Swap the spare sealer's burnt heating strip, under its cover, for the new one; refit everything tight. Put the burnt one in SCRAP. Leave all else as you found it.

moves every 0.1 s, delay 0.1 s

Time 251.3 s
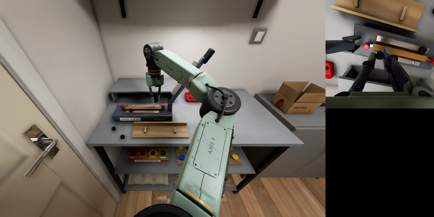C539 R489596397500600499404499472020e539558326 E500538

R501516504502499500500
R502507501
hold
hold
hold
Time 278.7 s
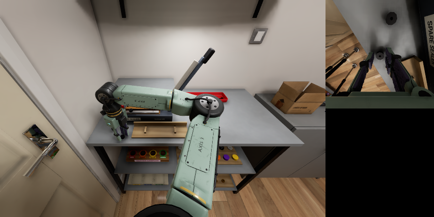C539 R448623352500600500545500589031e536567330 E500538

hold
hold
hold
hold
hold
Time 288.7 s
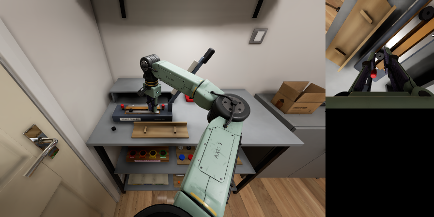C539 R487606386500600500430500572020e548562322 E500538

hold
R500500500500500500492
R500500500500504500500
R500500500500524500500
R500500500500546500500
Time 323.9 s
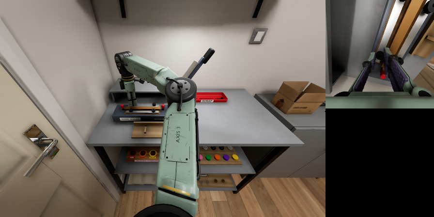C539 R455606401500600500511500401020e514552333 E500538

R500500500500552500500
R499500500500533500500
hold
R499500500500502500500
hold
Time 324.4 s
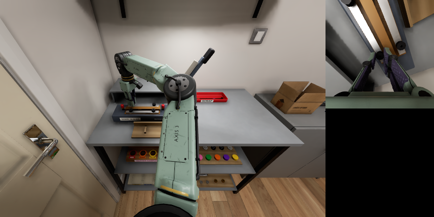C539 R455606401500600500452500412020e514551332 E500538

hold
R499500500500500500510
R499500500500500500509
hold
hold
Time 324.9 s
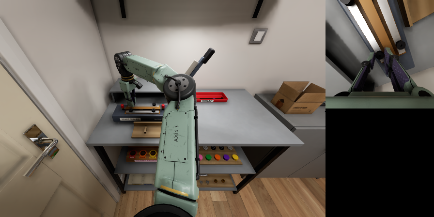C539 R454606401500600500452500413029e513551332 E500538

R501500500500496500500
R501500500500476500500
R500500500500455500500
R500500500500446500500
R500500501500443500500
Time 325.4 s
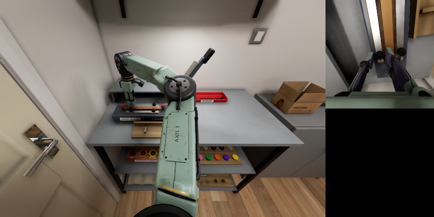C539 R454606401500600500504500400029e514553333 E500538

R500500500500443500500
R499500500500443500500
R500500500500444500500
R500500500500443500500
R500501500500444500500
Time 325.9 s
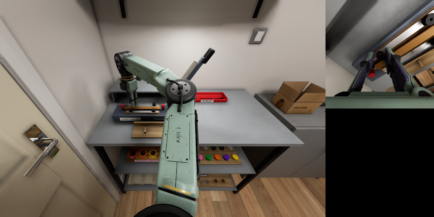C539 R454606401500600500588500453029e514556334 E500538

R500500500500443500500
R500500499500444500500
R500500499500443500500
R500500500500443500500
R500500500500442500500
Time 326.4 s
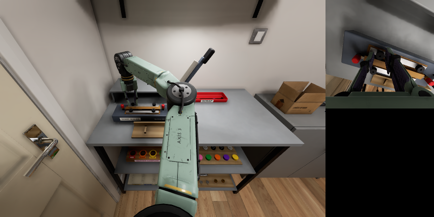C539 R454606401500600500590500544029e515558335 E500538

R500500500500444500500
R500500500500444500500
R500500500500443500500
R500500500500443500500
R501501500500444500500
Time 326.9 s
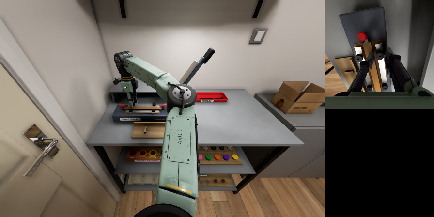C539 R454606401500600500496500600029e515561335 E500538

R500500500500444500500
R500500500500443500500
R500500500500444500500
R501500500500444500500
R500500500500446500500
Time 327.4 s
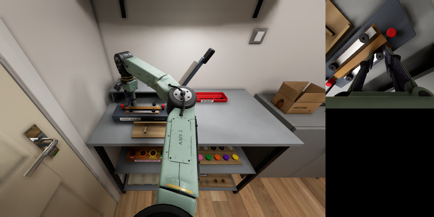C539 R455606401500600500411500546029e515563336 E500538

R500500500500467500500
R500500500500488500500
hold
R500500500500500500500
R500500500500500500485
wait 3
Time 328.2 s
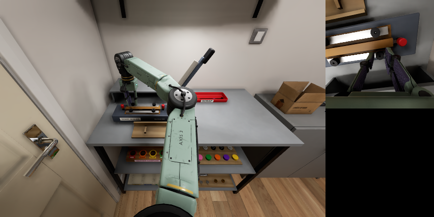C539 R455606401500600500402500518029e515563336 E500538

hold
hold
hold
hold
R500500501500504500492
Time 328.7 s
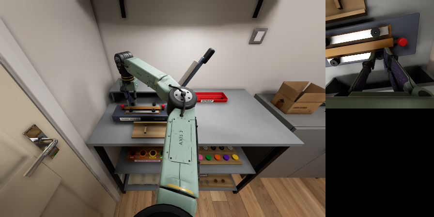C539 R455606401500600500402500518020e515563336 E500538

R500500500500523500500
R500500500500544500500
R500500500500554500500
R500500500500557500500
R500500500500558500500
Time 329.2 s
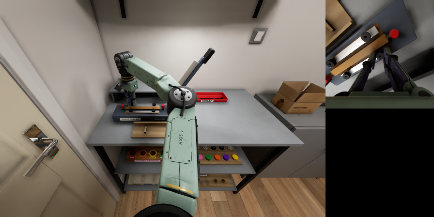C539 R455606401500600500432500573020e515562336 E500538

R500500500500558500500
R500500500500557500500
R500500500500556500500
R500500500500556500500
R500500500500556500500
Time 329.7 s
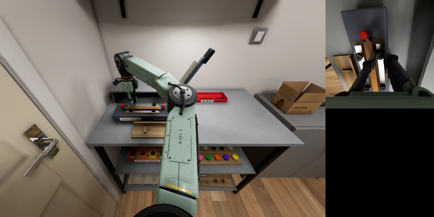C539 R454606401500600500520500598020e515560335 E500538

R500500500500557500500
R500500500500556500500
R500500500500557500500e500501500
R500500500500557500500
R500500500500557500500
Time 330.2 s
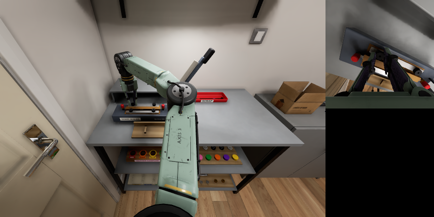C539 R454606401500600500595500533020e515558335 E500538

R500500500500557500500
R500500500500557501500
R500500500500556501500
R500500500500556500500
R500500500500557500500
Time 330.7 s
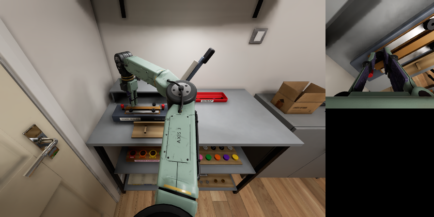C539 R454606401500600500569500427020e514556334 E500538

R500500500500558500500
R500500500500558500500
R500500500500557500500
R500500500500552500500
R499500500500532500500
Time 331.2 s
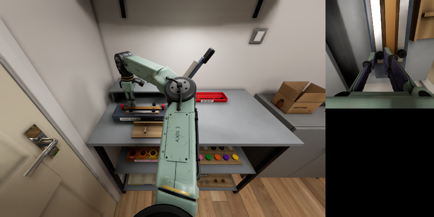C539 R455606401500600500471500404020e514552333 E500538

R499500500500513500500
hold
hold
R499500500500500500510
R499500500500500500509
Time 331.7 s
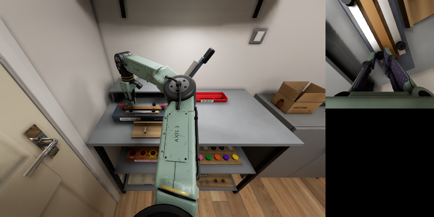C539 R454606401500600500452500412021e513552333 E500538

hold
hold
R501500501500496500500
R501500501500477500500
R500500500500456500500
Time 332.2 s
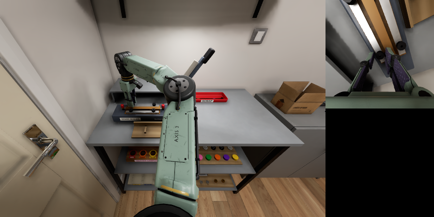C539 R454606401500600500466500406029e514552333 E500538

R500500500500446500500
R500500500500443500500
R500500500500443500500
R500500500500444500500
R500500499500444500500
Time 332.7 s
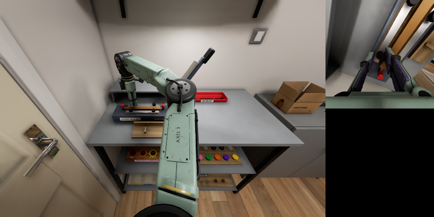C539 R454606401500600500562500422029e514555334 E500538

R500501499500443500500
R500500500500444500500
R500500500500444500500
R499500500500444500500
R500501500500444500500
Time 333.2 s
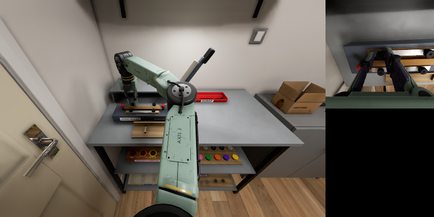C539 R454606401500600500599500515029e515558335 E500538

R500500500500444500500
R500500500500443500500
R500500499500442500500
R500500499500444500500
R501500500500443500500
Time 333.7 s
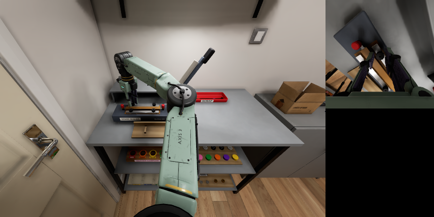C539 R454606401500600500546500589029e515560335 E500538

R501500500500443500500
R500500500500444500500
R500500500500444500500
R500500500500444500500
R500500500500445500500
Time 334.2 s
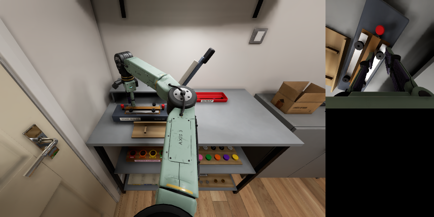C539 R454606401500600500437500578029e515562336 E500538

R500500500500444500500
R500500501500447500500
R500500501500467500500
R500500500500487500500
hold
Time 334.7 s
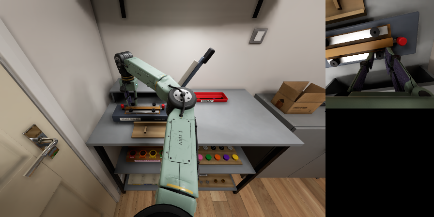C539 R455606401500600500402500519029e515563336 E500538

hold
R500500500500500500471
hold
hold
hold
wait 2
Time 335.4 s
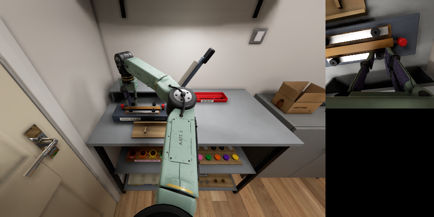C539 R455606401500600500402500518022e515563336 E500538

hold
hold
hold
hold
R500500500500504500500
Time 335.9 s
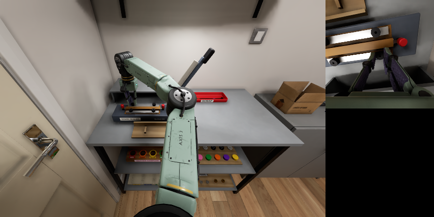C539 R455606401500600500402500518020e515563336 E500538

R500500500500525500500
R500500500500547500500
R499500500500557500500
R499500500500560500500
R499500500500561500500
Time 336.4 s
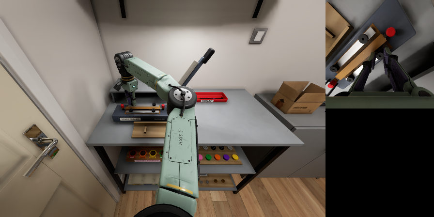C539 R454606401500600500443500582020e515562336 E500538

R500500500500561500500
R500500500500559500500
R500500500500560500500
R499500500500561500500
R499500500499561500500
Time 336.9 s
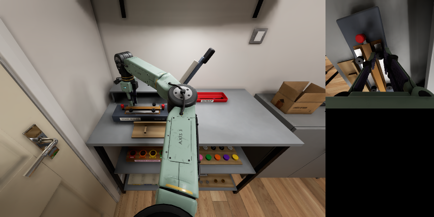C539 R454606401500600500549500587020e515560335 E500538

R499500500499560500500
R500500500500559500500
R500500500500560500500
R500500500500560500500
R500500500500560500500
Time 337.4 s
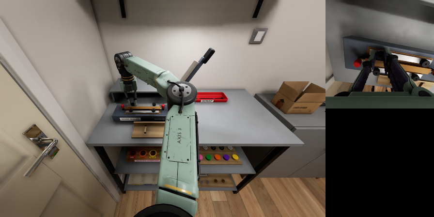C539 R454606401500600500600500496020e515557334 E500538

R500500500500561500500
R500500500500560500500e499498500
R500500500500561500500
R500500500500561500500
R500500501500556500500
